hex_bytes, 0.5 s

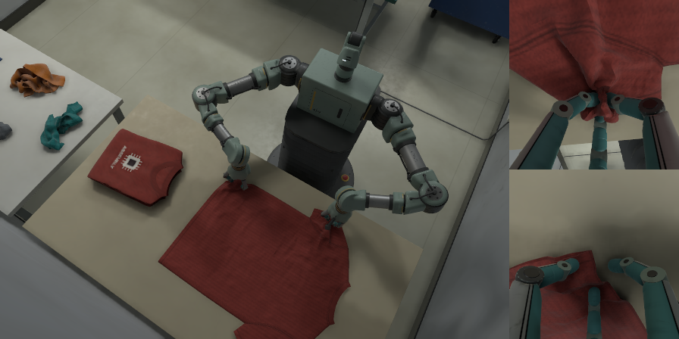R -37 1491 685, 0 100 0, 100 0 -3, 46, tips 0 -32 146, 26 15 146, -26 16 145. L 365 1491 507, 0 100 0, -99 0 17, 13, tips 0 23 144, 8 7 145, -8 7 145. Base. Camera 1506, 2 90 44, 100 -2 0

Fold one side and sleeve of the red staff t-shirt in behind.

7D380E810800800800FFF8008DF7C272577E7AA8E277B7A67FA7FF7FF800800800CC9800800800800800800800800800800800800
